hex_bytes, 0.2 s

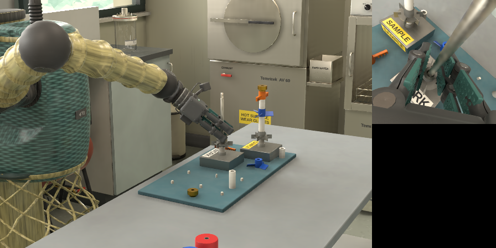R 104 513 1769, 77 64 1, 2 -1 -100, 21. Camera 627, 0 27 96, 100 1 0

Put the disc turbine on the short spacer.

7D87FF821800800800FFF
